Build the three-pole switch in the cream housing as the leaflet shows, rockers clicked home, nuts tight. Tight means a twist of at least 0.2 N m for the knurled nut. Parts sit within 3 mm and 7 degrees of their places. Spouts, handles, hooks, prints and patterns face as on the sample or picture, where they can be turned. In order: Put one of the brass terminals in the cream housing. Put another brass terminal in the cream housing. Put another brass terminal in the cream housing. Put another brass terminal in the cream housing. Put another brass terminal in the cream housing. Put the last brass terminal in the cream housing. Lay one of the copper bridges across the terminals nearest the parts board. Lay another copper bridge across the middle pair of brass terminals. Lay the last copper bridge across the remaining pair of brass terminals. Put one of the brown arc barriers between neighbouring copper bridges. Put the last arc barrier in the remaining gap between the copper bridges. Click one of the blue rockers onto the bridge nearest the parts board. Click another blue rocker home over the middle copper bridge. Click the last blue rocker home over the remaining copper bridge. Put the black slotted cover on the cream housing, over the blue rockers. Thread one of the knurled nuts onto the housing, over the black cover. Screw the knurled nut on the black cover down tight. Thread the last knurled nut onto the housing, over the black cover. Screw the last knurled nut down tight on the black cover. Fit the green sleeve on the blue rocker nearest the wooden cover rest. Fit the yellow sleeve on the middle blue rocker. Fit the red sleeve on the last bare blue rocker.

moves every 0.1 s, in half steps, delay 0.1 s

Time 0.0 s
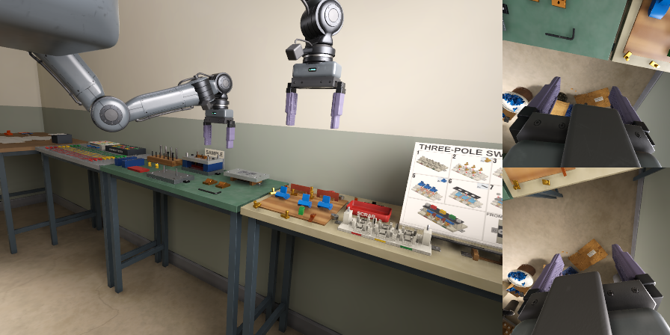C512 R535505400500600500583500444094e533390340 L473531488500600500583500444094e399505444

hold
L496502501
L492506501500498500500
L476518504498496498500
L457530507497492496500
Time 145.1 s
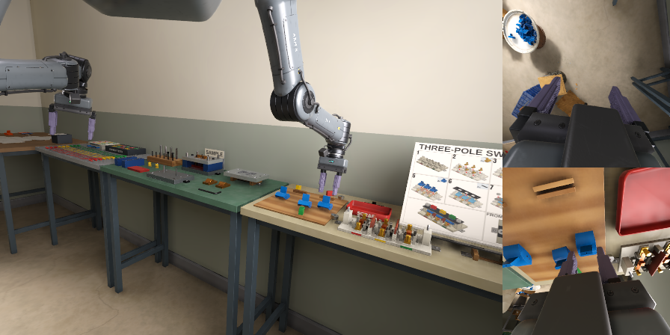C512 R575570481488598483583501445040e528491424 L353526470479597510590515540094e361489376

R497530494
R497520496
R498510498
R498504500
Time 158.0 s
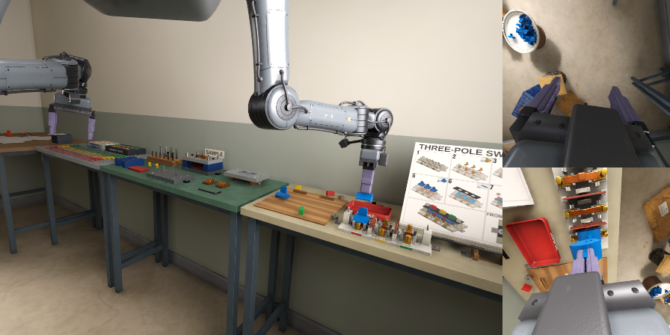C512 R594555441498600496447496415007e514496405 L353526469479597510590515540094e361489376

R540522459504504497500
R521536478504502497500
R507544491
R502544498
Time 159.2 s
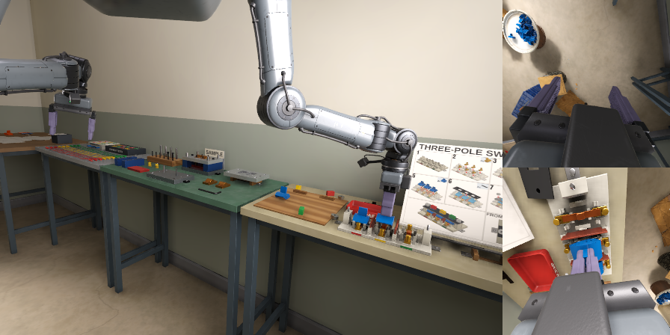C512 R604568432500600501445500417007e518495410 L353526470479597510590515540094e361489376

hold
R498508500
R496516501e499502492
R496516501e501502492
R500512498e502500498
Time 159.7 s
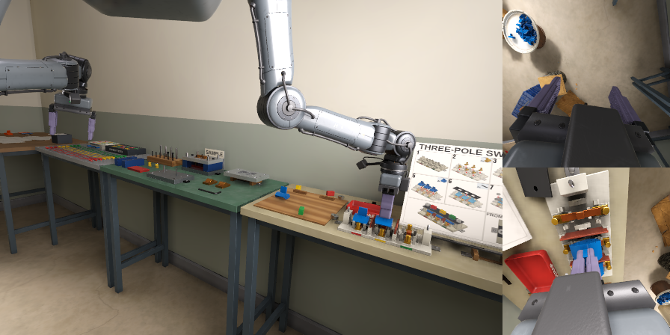C512 R603570432500600500445500417007e518495409 L353526470479597510590515540094e361489376

R506506497e505498503
R507506495
R504506497
R498504500
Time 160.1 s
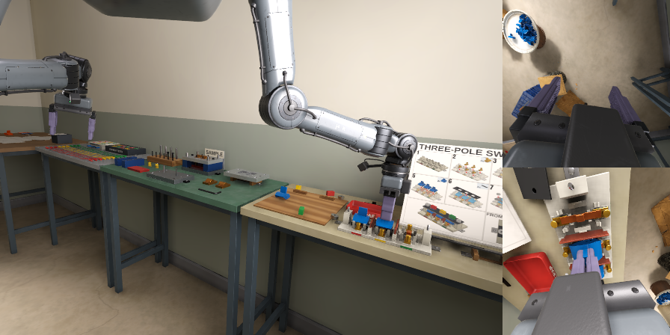C512 R604571431499600501445500417007e519495409 L353526470479597510590515540094e361489376

hold
hold
hold
R500504500
R498508500
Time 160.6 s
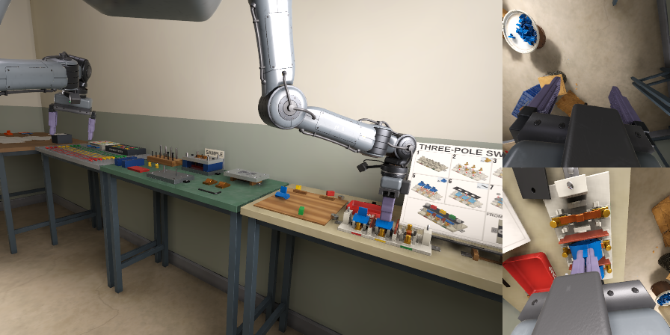C512 R604572431500600501445500417007e519495409 L353526470479597510590515540094e361489376

R498514500
R496522499
R496526499
R496528499
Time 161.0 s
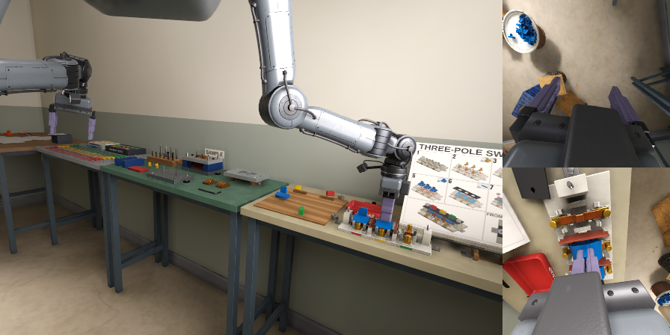C512 R604572432500600500445500417007e519495409 L353526470479597510590515540094e361489376

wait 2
R496522499
R498514498
R498506500
R500498500
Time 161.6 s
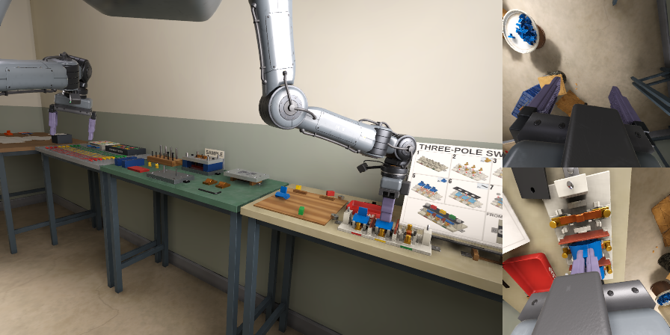C512 R604572431499600500445500417007e519495409 L353526470479597510590515540094e361489376

hold
hold
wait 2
R500500500500500500510
hold
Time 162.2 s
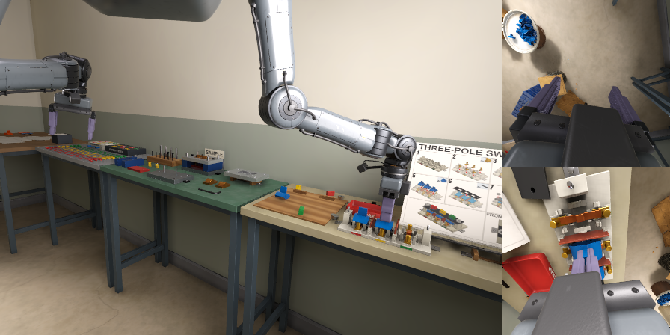C512 R604572431500600500445500417007e519495409 L353526470479597510590515540094e361489376

hold
hold
hold
hold
hold
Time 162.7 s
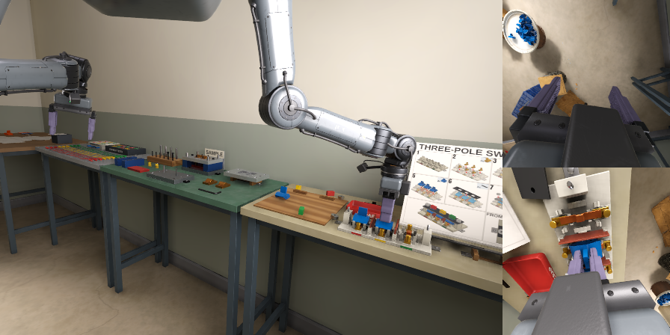C512 R604572431500600500445500417017e519495409 L353526470479597510590515540094e361489376

R500494500
R500484500500500500506
R498466500
R496452503
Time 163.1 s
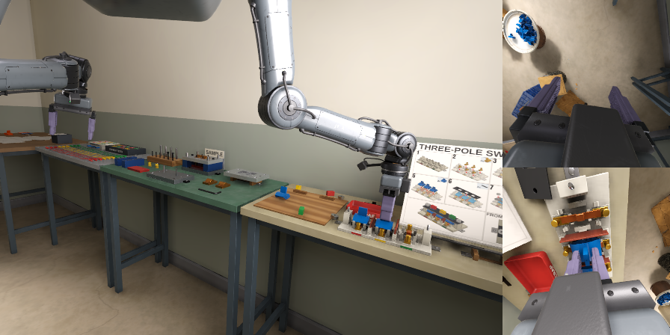C512 R604569431500600500445500417023e519495409 L353526470479597510590515540094e361489376

R486460516498500500500
R471474533496500503500
R452488554496500503500
R438498569494500503500
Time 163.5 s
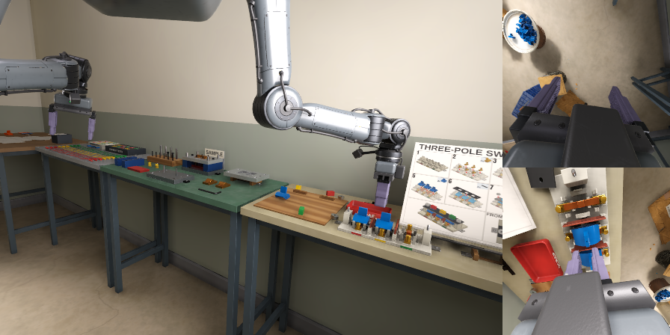C512 R599561437499600499445498417023e516495408 L353526469479597510590515540094e361489376

R431502576495500505500
R432500578495500505500
R432500578494500503500
R430500578494500503500
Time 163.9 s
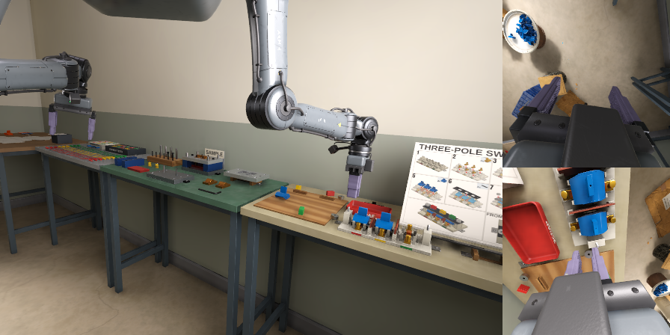C512 R584561454496600494445493417023e512496406 L353526470479597510590515540094e361489376

R430500578497500505500
R432500580497500505500
R432500580495500505500
R432500578495500505500
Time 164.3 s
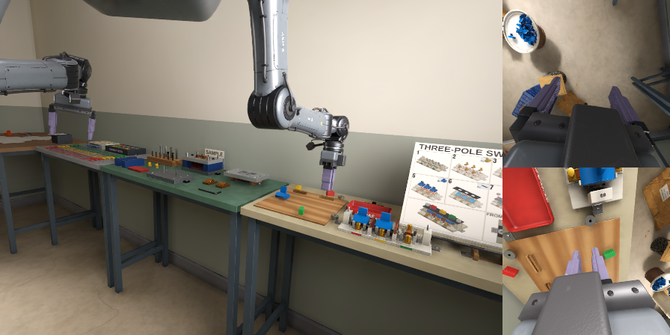C512 R568561471494599490445488417023e513496409 L353526470479597510590515540094e361489376

R430500578495500505500
R432500578494500503500
R432504580496500503500
R432510578497500505500
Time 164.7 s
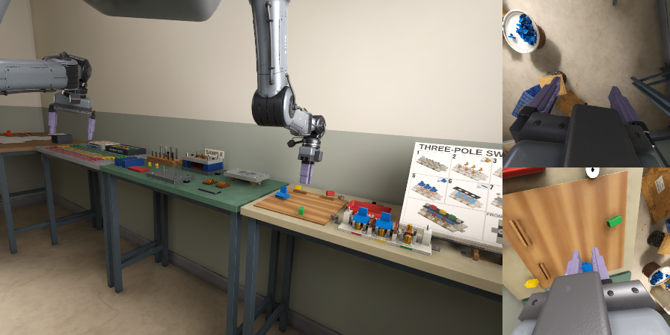C512 R553561489491599485445483418023e515495418 L353526470479597510590515540094e361489376

R435520571495500505500
R445528562494500503500
R462522543
R479510522500500502500
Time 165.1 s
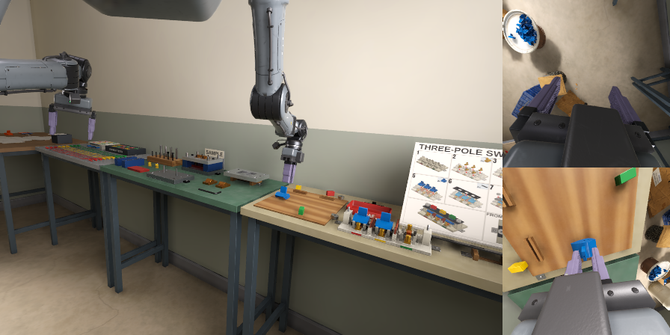C512 R539566504489598481446478419023e513491433 L353526470479597510590515540094e361489376

R493506505
R500506500
hold
hold
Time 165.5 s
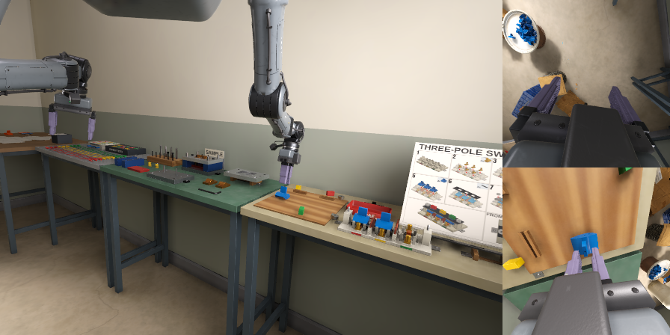C512 R538568506488598482446478419023e512490436 L353526469479597510590515540094e361489376

hold
R502504500
R504508501502500500500
R502518500
R497528496
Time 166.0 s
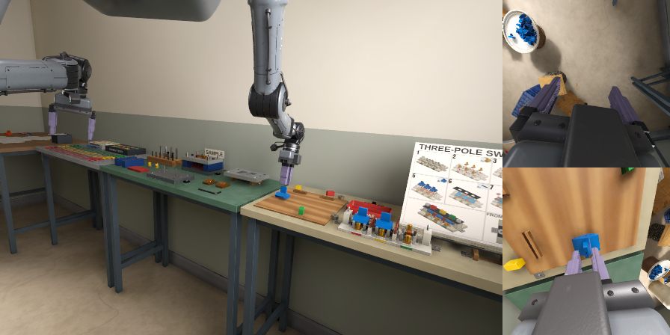C512 R538569506488598483446479418023e512490436 L353526470479597510590515540094e361489376

R495532495
R495530495
R497520496
R500510498
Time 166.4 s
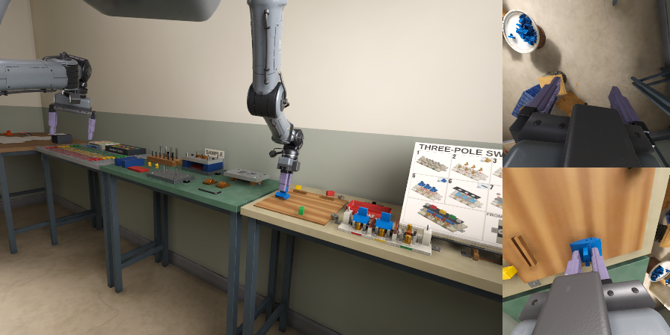C512 R537576505488598483446479418023e511489438 L353526470479597510590515540094e361489376

R500504500
hold
hold
R500500498500500500477
hold
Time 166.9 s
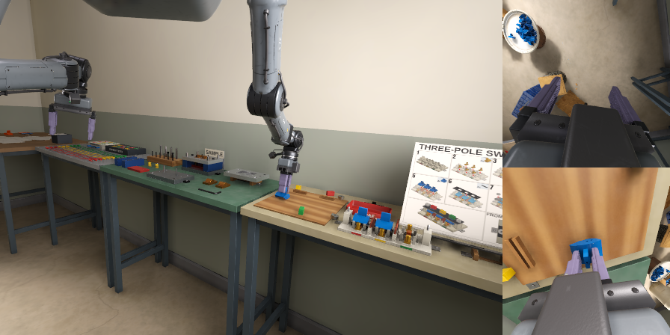C512 R537576504488598483446479418023e511489438 L353526470479597510590515540094e361489376

hold
hold
hold
hold
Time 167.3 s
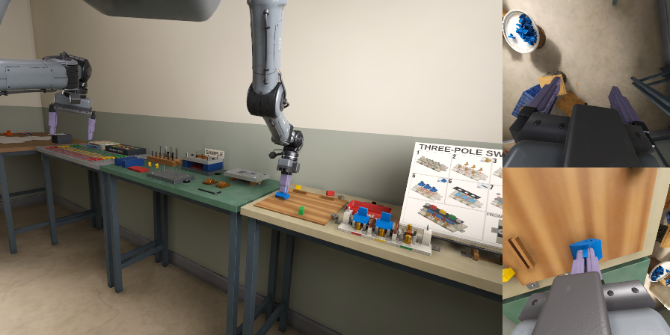C512 R537576504488598483446479418007e511489438 L353526470479597510590515540094e361489376

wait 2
R500494500
R502484500
R506466497
R510448488
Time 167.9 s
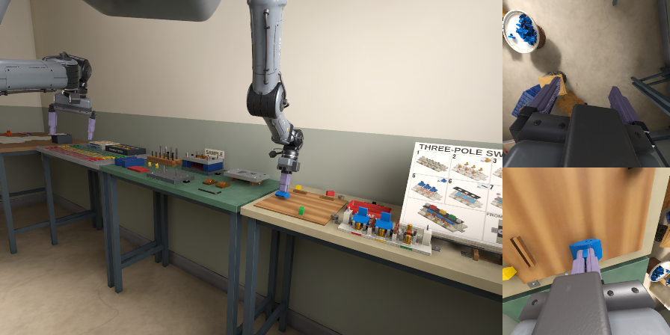C512 R537575504488598483446479418007e511490437 L353526470479597510590515540094e361489376

R527436469502500500500
R549434450504500499500
R564442435504500497500
R571452428
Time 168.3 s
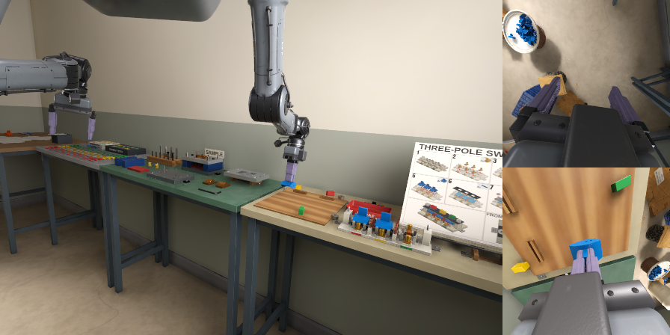C512 R544562498489598485446481418007e513493426 L352526470479597510590515540094e361489376

R571472426502500498500
R573488425503500495500
R573498425503500495500
R571500428504500497500
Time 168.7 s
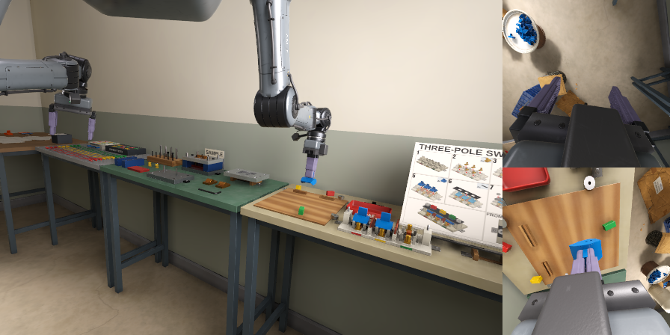C512 R560554482491599488445485418007e516495414 L353526470479597510590515540094e361489376

R571500428506500497500
R571502426505500495500
R571502426503500495500
R573500425503500495500
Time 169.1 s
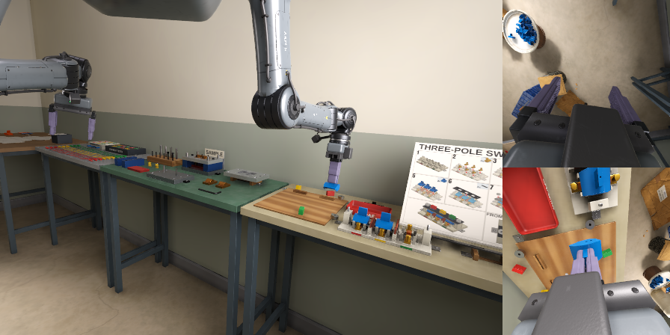C512 R576555465493599492445489417007e515496407 L353526470479597510590515540094e361489376

R573498427503500495500
R571500428504500497500
R571500428504500497500
R573500427503500495500
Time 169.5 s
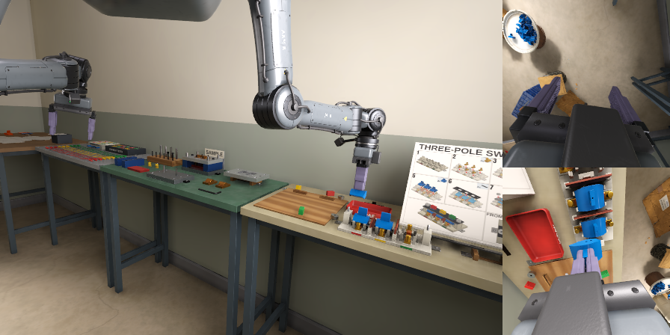C512 R592555448496600495445493417007e517495406 L353526469479597510590515540094e361489376

R573500425503500495500
R569500428503500495500
R564502435503500495500
R555508442504500497500
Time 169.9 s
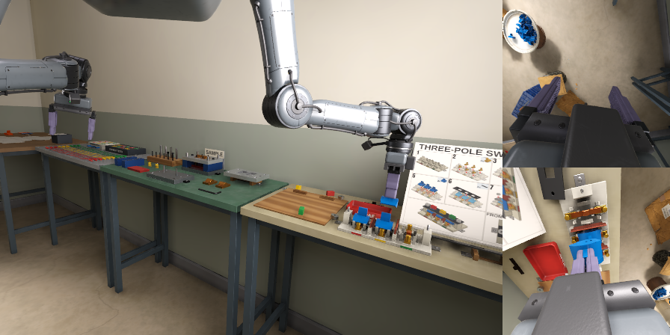C512 R608555432499600498445498417007e522494408 L353526469479597510590515540094e361489376

R538522461
R519536481
R505546493500500498500
R502546498e504500497
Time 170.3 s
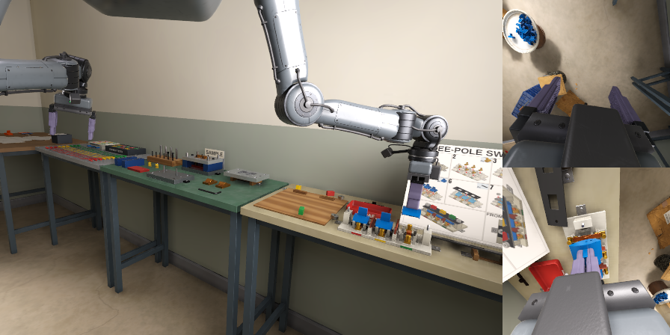C512 R617560423499600500445499417007e529493410 L353526469479597510590515540094e361489376

R500532500
R500516500
R500508502
R500506500
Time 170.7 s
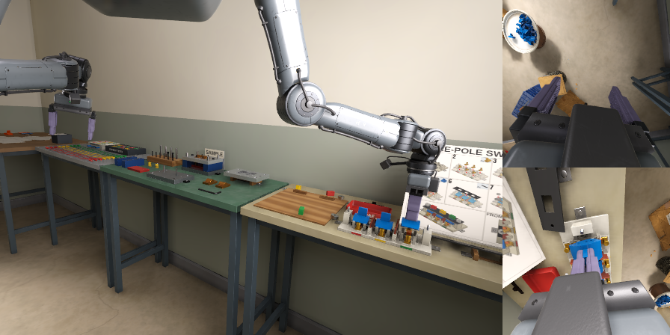C512 R617567423500600500445500417007e529493409 L353526469479597510590515540094e361489376

hold
hold
hold
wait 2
R498508500
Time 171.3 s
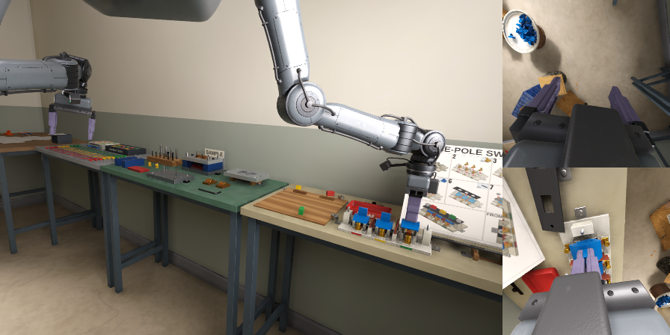C512 R617568423500600500445500417007e530493409 L353526470479597510590515540094e361489376

R496516503
R496516503
R500512500
R506506497
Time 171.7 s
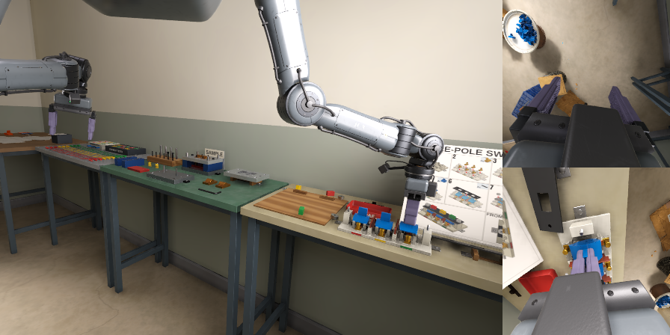C512 R616570423500600500445500417007e530493410 L353526470479597510590515540094e361489376

R509504494
R503506495500502498500
R498506500
hold
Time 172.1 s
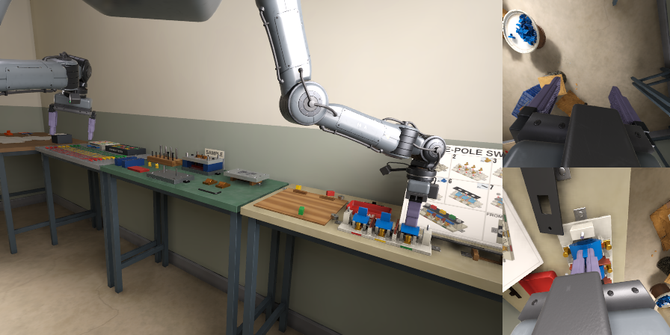C512 R617571423500600500444500417007e531492410 L353526470479597510590515540094e361489376

hold
hold
R500504500
R498508500
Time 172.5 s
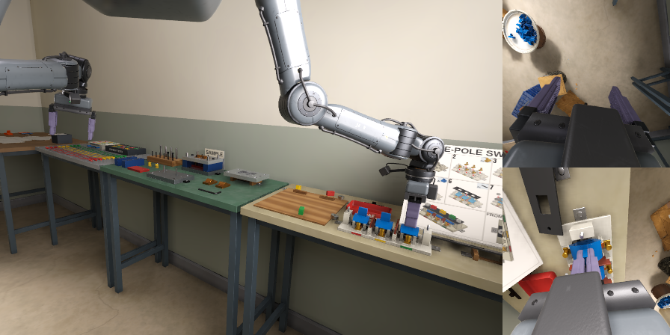C512 R617572423500600500444500417007e531492410 L353526470479597510590515540094e361489376

R498514500
R496522501
R494526499
R494528499
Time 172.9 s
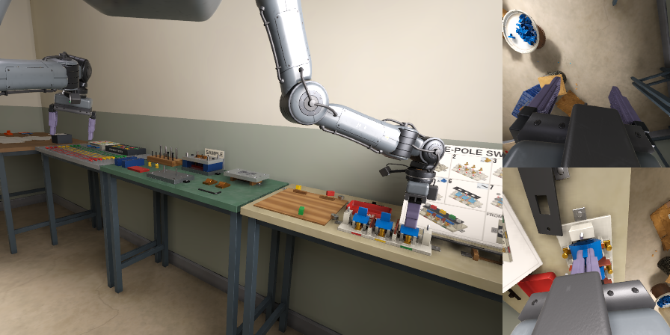C512 R617572423500600500444500417007e531492410 L353526470479597510590515540094e361489376

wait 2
R496520501
R496512501
R498504500
R500498500
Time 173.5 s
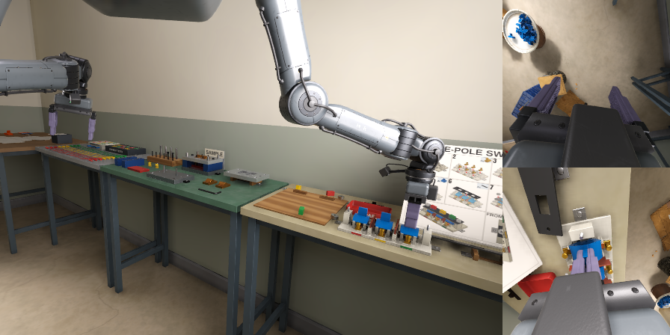C512 R617572423500600500444500417007e531492410 L353526469479597510590515540094e361489376

R500496502
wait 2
R500498502
R500500500500500500510
hold
